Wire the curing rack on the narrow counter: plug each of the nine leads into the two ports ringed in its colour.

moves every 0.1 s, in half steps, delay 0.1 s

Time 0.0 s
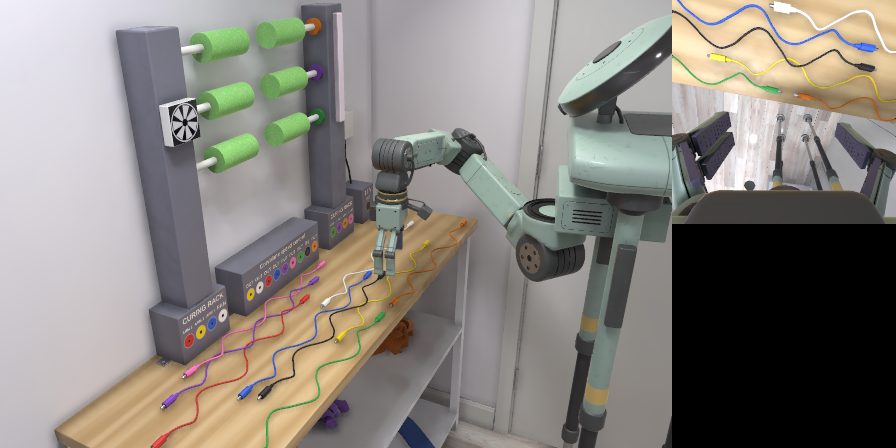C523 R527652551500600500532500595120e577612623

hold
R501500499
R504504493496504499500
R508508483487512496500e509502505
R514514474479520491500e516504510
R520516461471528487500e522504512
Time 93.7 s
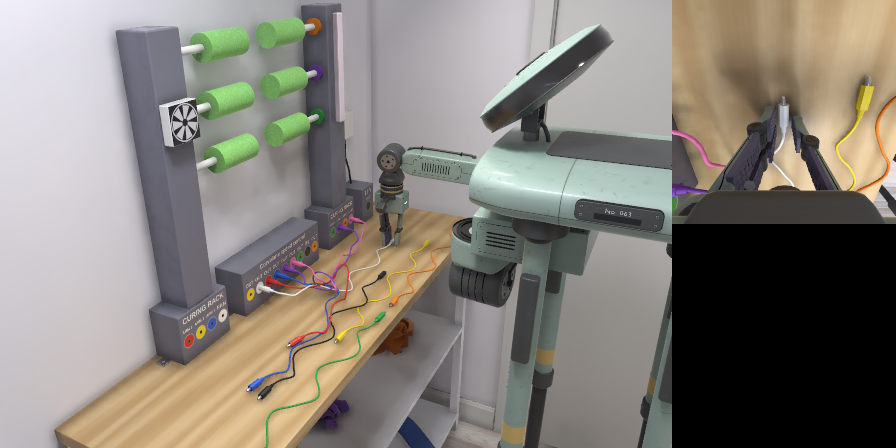C523 R536682645501600501587500451020e616630604

R500502500500500500480
hold
hold
hold
hold
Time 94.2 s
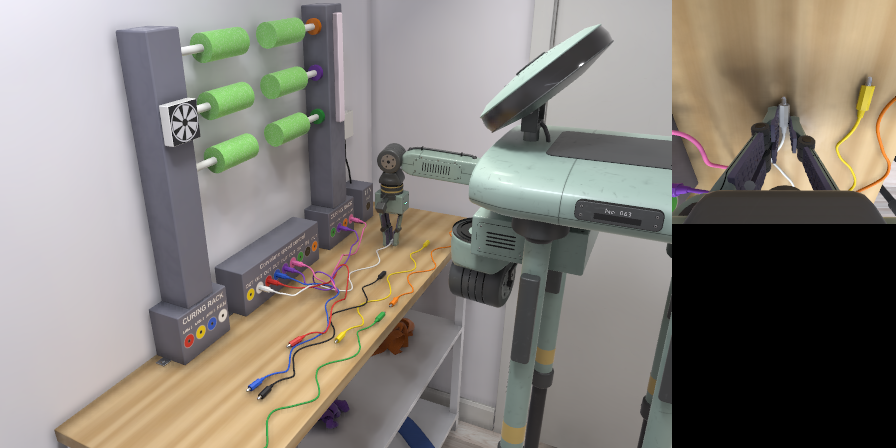C523 R536683645501600501587500451012e616631604

hold
hold
hold
R500478500
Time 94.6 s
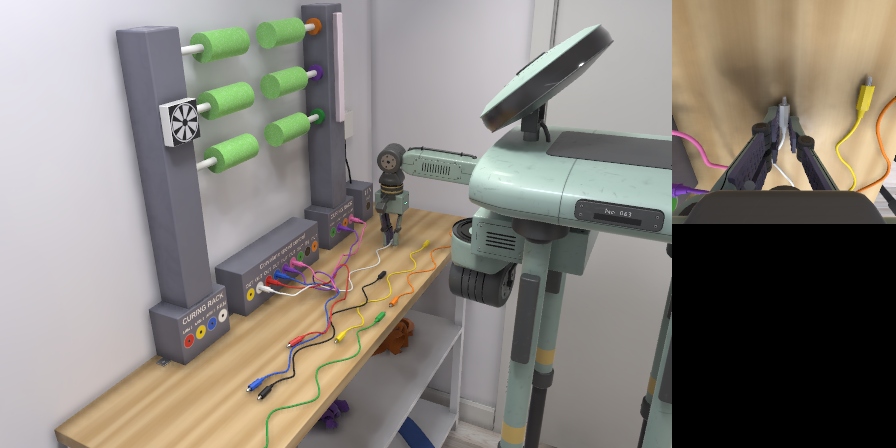C523 R536683645501600501587500451011e616631604

R500452497500498500500
R493424487500490500500e489460495
R484414471500480500500e487454493
R468428444500472500500e484462496
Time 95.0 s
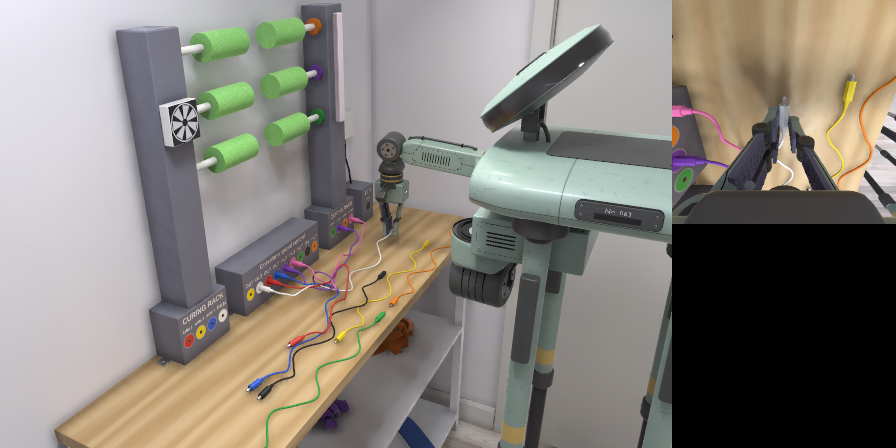C523 R535672643501600502589500454011e615627603

R453452422500468500500e483476500
R443480409500466500500e478486506
R438494405499466501500e472494512
R437500401497466500500e465496516
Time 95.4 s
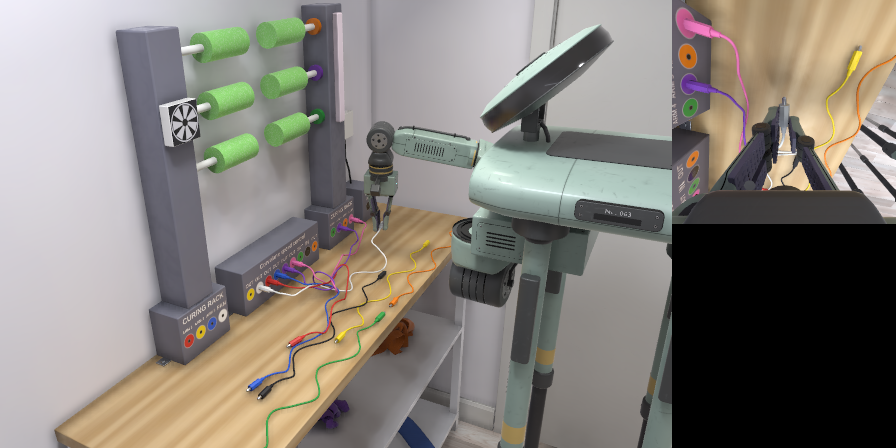C523 R525663628500600503597500476011e611620603

R435502403497466500500e458496518
R434502404499466501500e450494518
R433502403497466503500e442494520
R434500404499468501500e435492519
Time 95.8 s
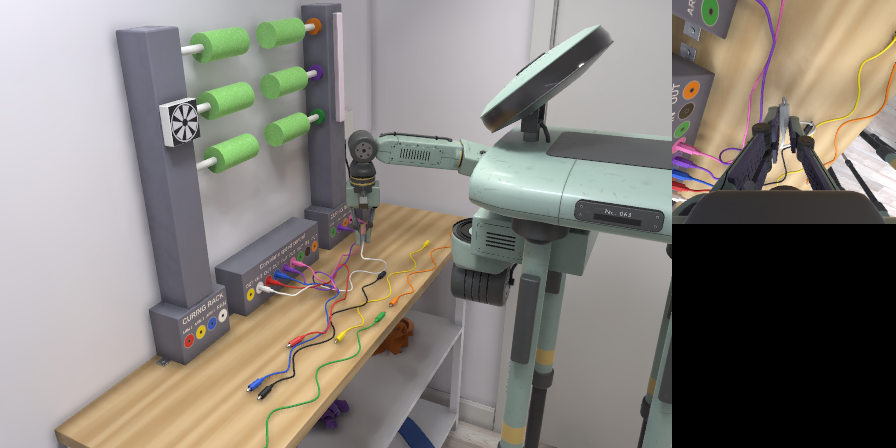C523 R512663608499600502600501500011e603619606

R433500405499468501500e425490517
R430500405499466501500e418490516
R431500407499466501500e414488512
R430502405499466501500e405490507
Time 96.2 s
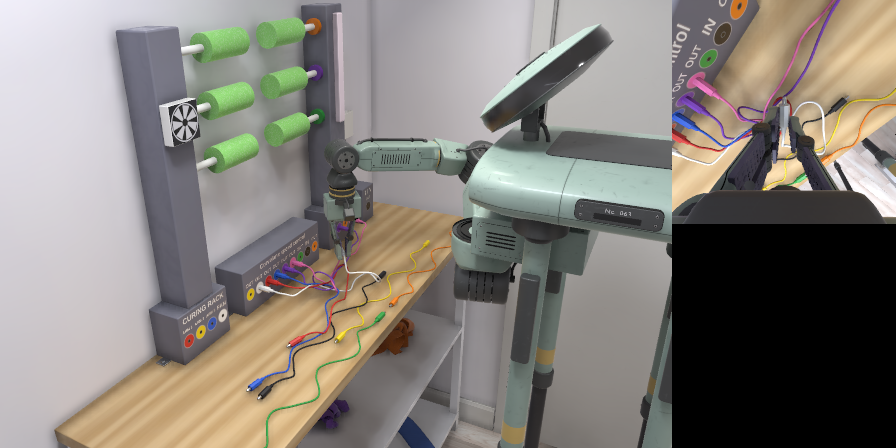C523 R498663588499600501597501523011e588617610

R431502407499468501500e402490501
R428500407499466501500e397492495
R428500407499466501500e394492490
R426500407497466503500e385514490
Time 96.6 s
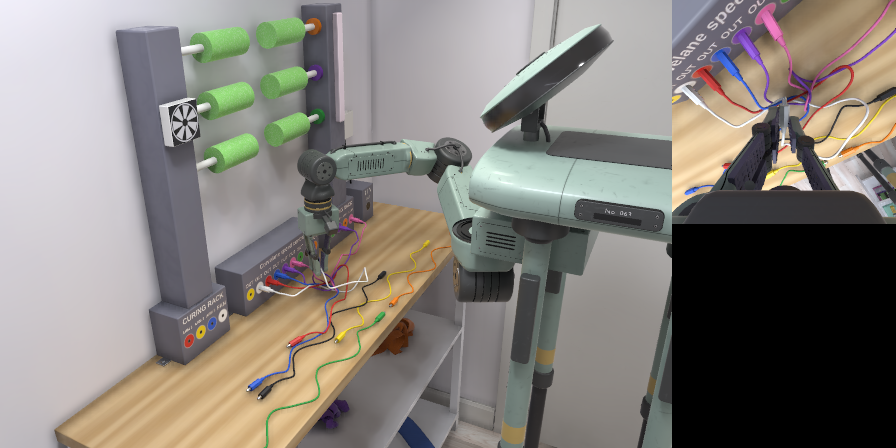C523 R484664569498600501589501546011e567614610

R427498408497468503500e381528486
R427502408499466501500
R424502408500466503500
R423500410500466503500
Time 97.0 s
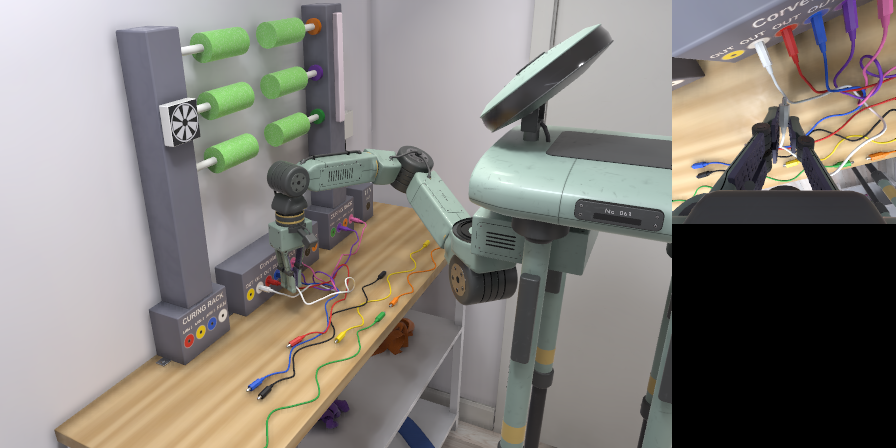C523 R469664550498600499575502566011e543617607

R423500413500466503500e403500446
R423510424499466501500e411506446
R424520438500468503500e421516450
R431532465500474503500e441524463
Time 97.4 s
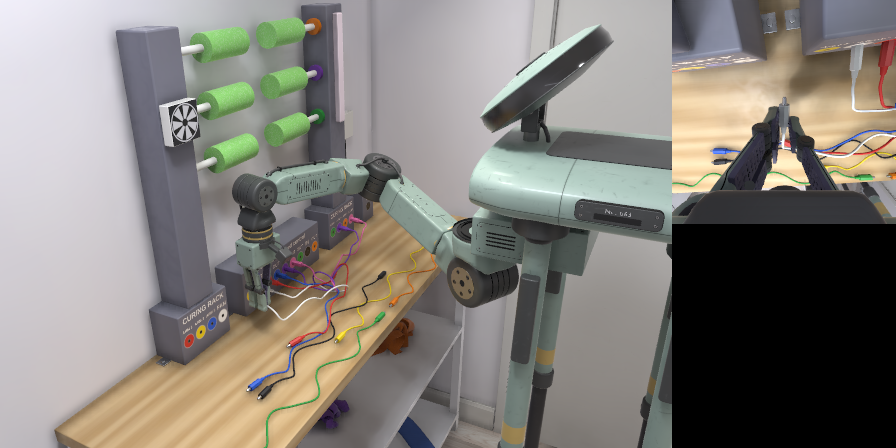C523 R453665533498600498558502582011e522618596

R442538486500482503500e461524477
R462532502
R478522506499496501500
hold
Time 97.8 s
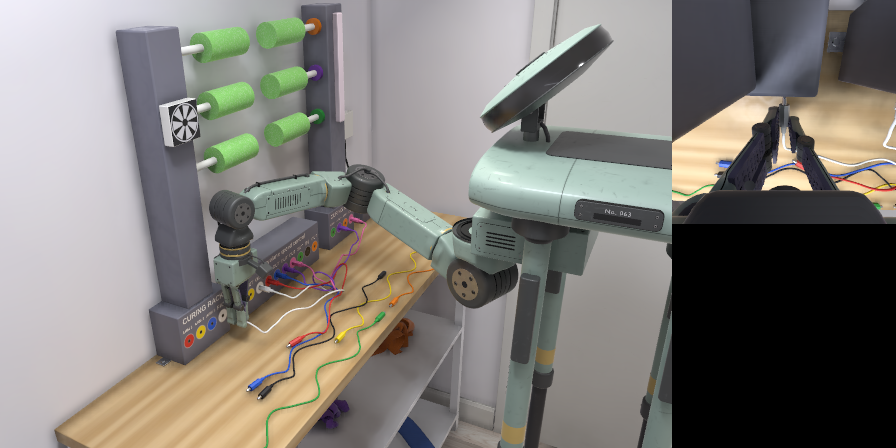C523 R443671530497600498548503588011e512623590

hold
hold
R500500503
R496500504
R492498506
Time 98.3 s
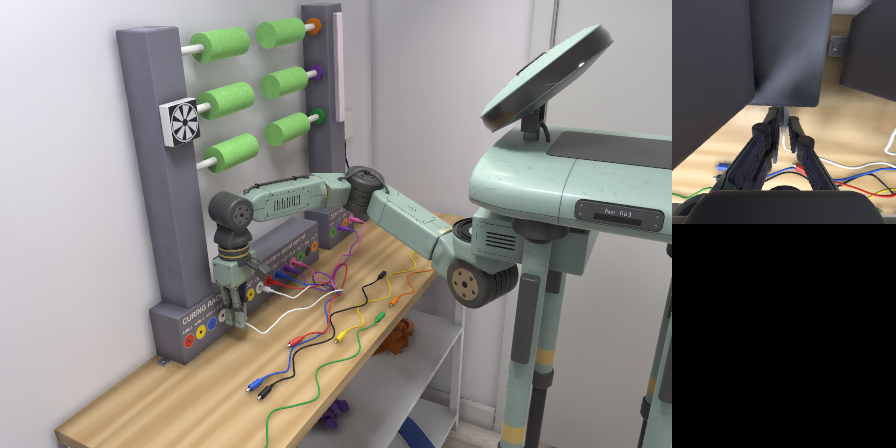C523 R442672530497600498548503588011e512623590

R490498507
R492498506
R492500506
R493500504501500501500
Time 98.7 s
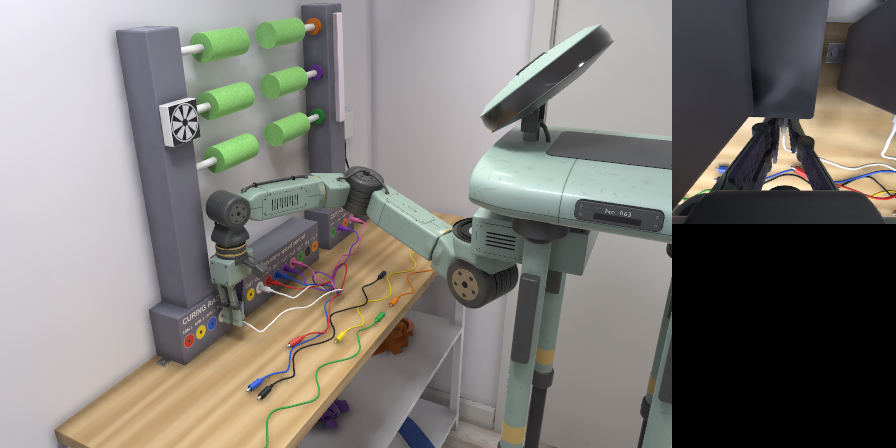C523 R441672531497600498548504588011e512624589

R492500506
R489500506500500503500
R487500507502500504500
R488502510
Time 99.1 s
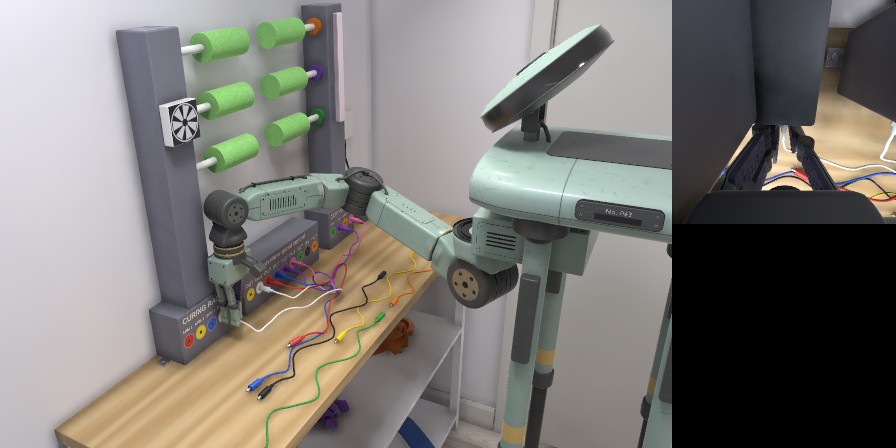C523 R439672532497600498547503588011e511624589

R485502510
R485500510
R485500510502502504500
hold
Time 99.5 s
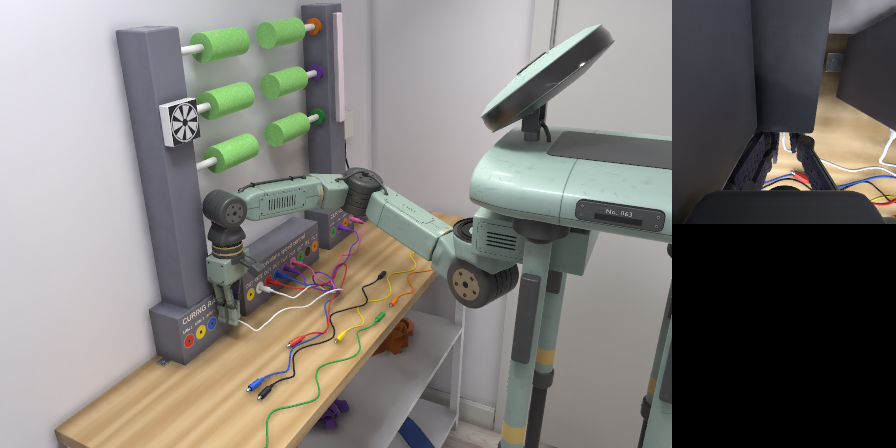C523 R438672532497600498547503588011e511624589

R488502510
R492502506502502504500
R496500504501502501500
R500500503500500500500
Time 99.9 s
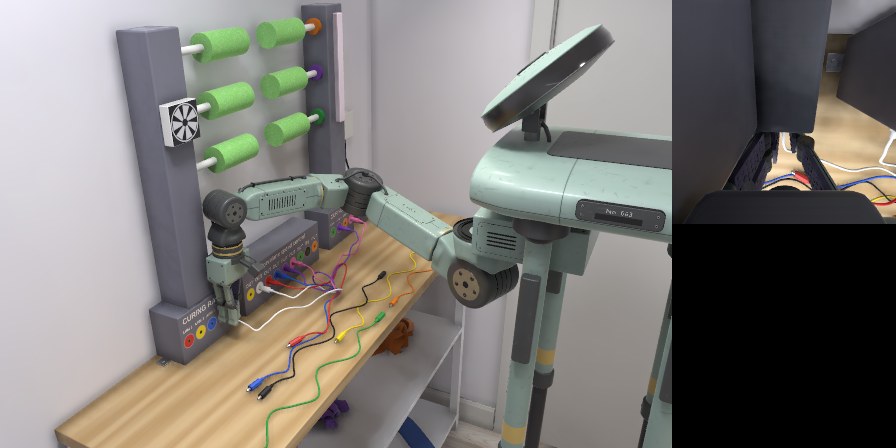C523 R438672532496600498547504588011e511624589

R501500501499500499500
R503500500
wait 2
R500500500500500500500
hold
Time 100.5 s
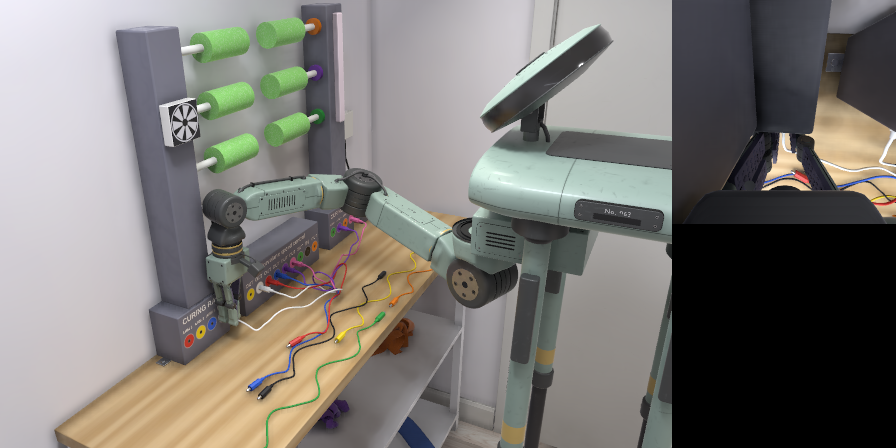C523 R438672532496600497547504588011e511625589

hold
hold
R500500500500500500510
R500500500500500500508
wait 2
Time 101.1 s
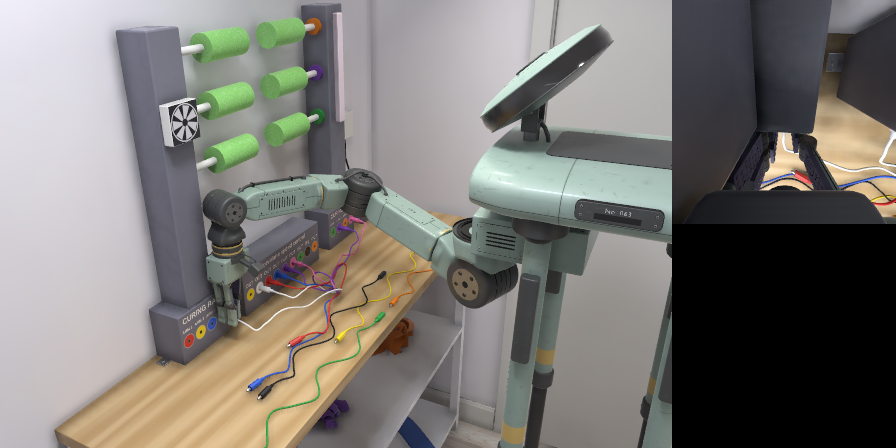C523 R438672532496600497547504588019e511625589

R504496498
R515484493
R528472488501498499500
R539462482501488499500
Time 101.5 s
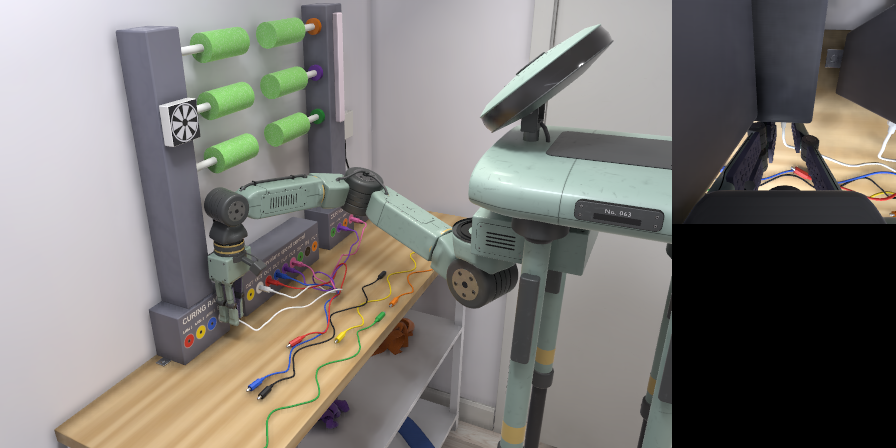C523 R440670531496600497547504588019e511624589

R546460481501478499500
R546472486500470500500
R544488492500464500500e519496515
R541500495501462499500
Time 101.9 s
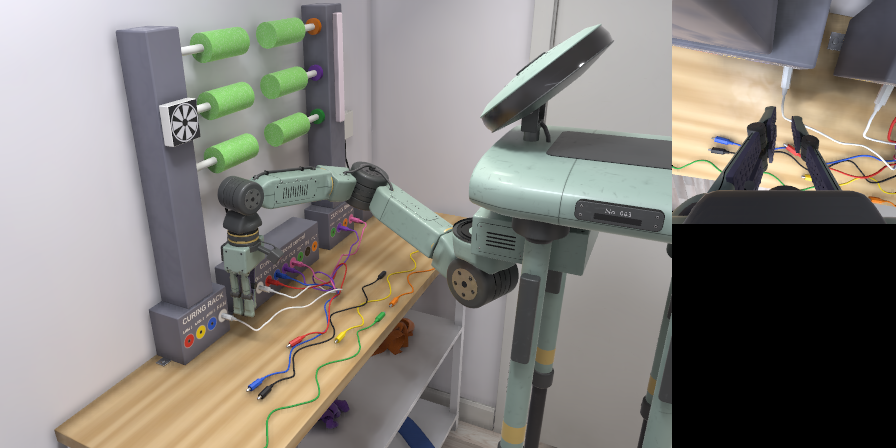C523 R449663528497600498532503595019e514621591

R540502496501462499500
R540502496501462499500
R541502498501464499500
R542502496501462499500
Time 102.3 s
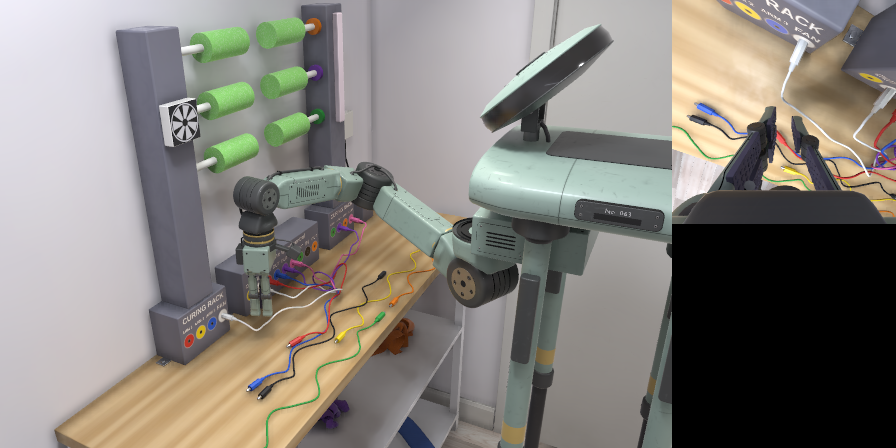C523 R458663527497600498505502600019e517623594

R542504496501462499500
R540504496501462499500e513506512
R540502496501464499500
R540502496500464500500
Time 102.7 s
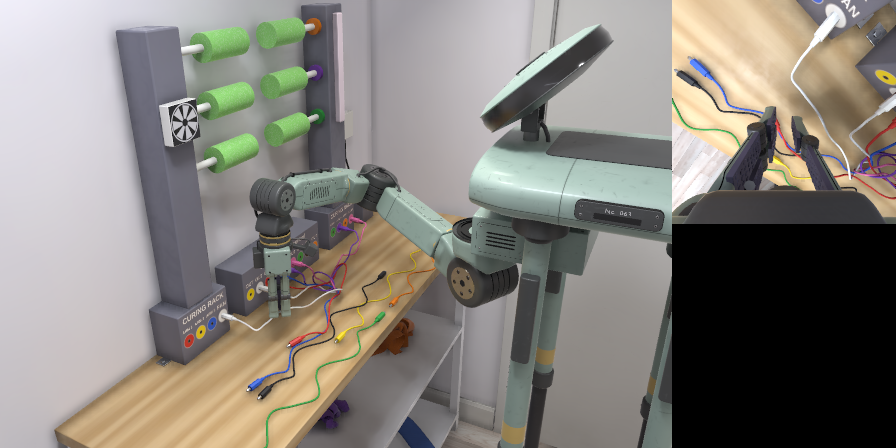C523 R466664527498600499479501598019e520625597

R540504496500464500500e520494511
R535512498501462499500e523486511
R531520496503464500500e517492508
R521530498501472499500
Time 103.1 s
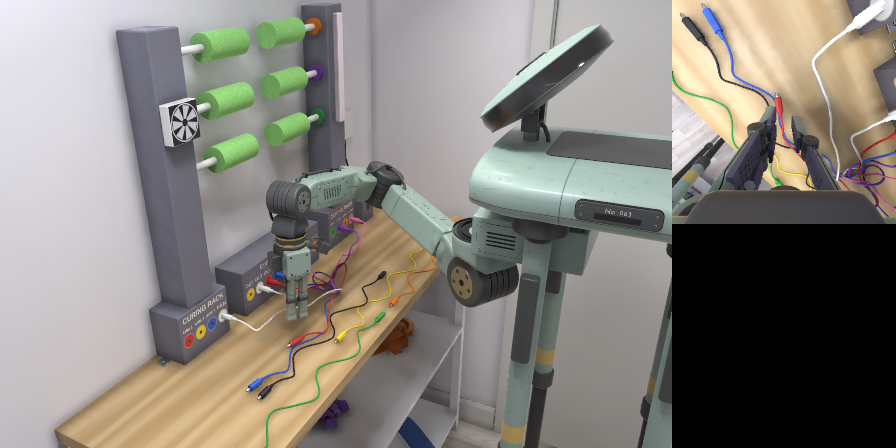C523 R474666526499600499454500589019e524624599

R511534500500482500500
R504528498500490500500
R501518499
hold
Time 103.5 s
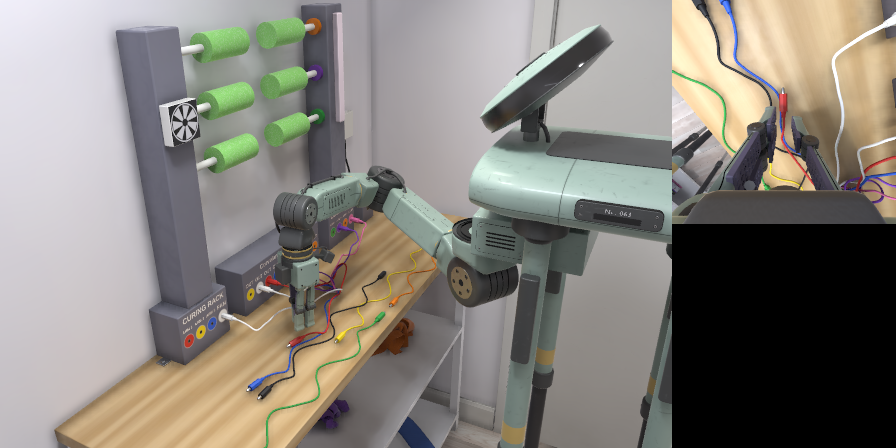C523 R476672526498600499443500582019e525627601

R500502500
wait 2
R499514499500498500500
R497530497500496500500
R497538497
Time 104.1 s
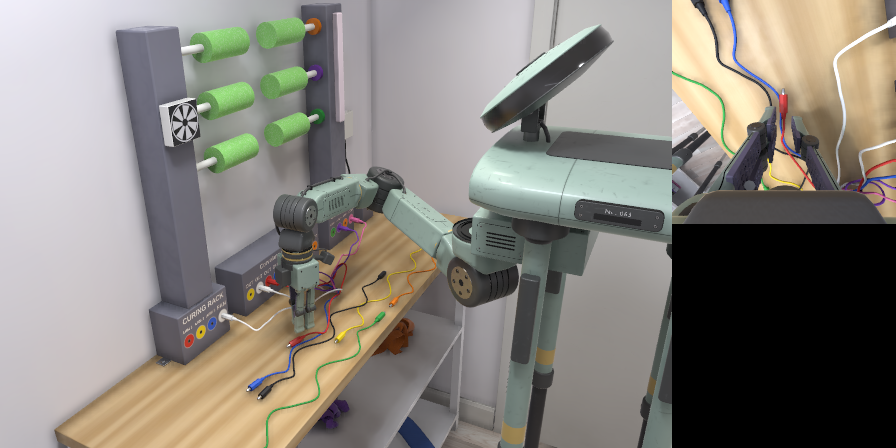C523 R476673526498600499443500582019e524628601

R499538499
R499530499
R500520500e501504501
R500510500
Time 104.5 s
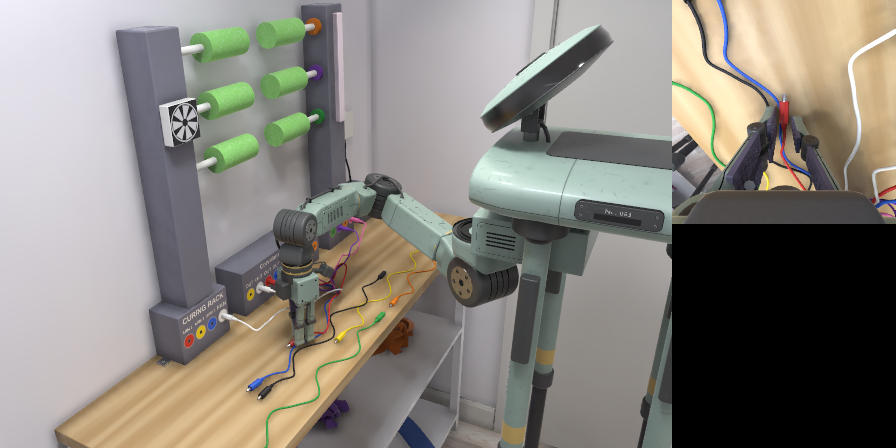C523 R476680525499600499442500581019e524633602

R500504500
hold
R500502500500500500481
hold
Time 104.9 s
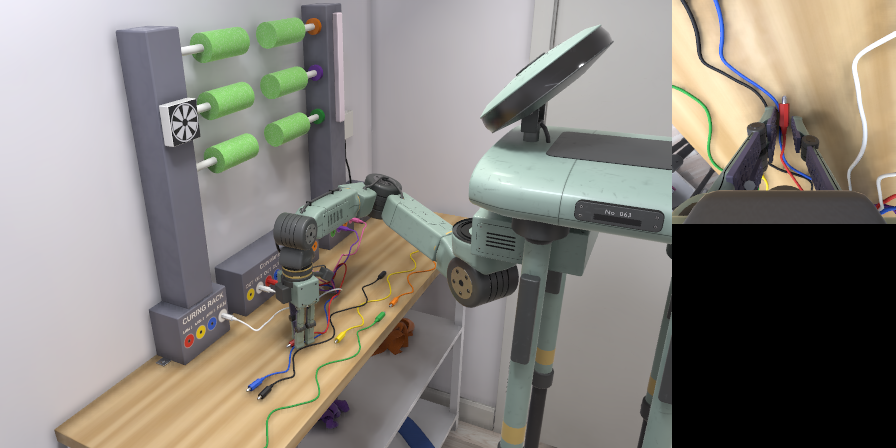C523 R476682525499600499442500581019e524633602

hold
hold
hold
hold
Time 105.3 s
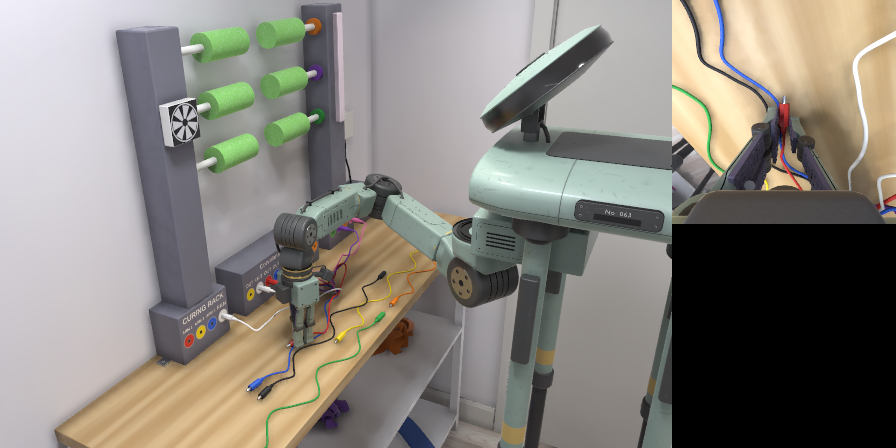C523 R476682525499600499442500581012e524633602

hold
hold
R500476500
R500450500500502500500
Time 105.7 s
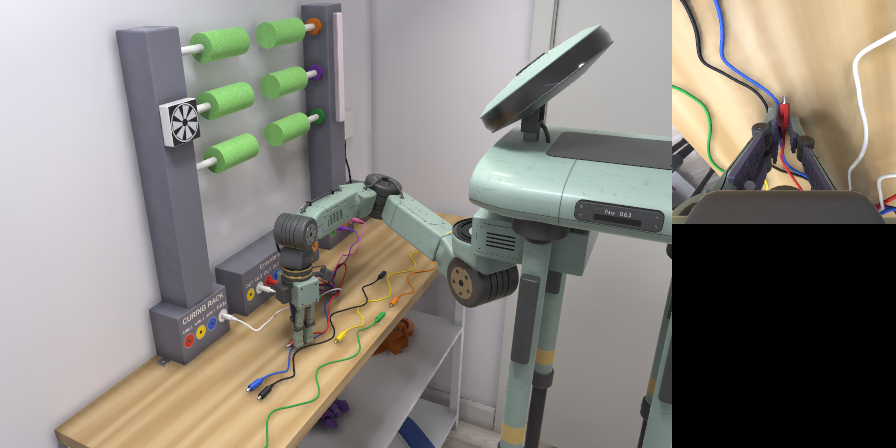C523 R476682525499600499442500581011e524633602

R493426496499512501500
R486418492500522503500e497444480
R470434482502530504500
R460462476503536506500
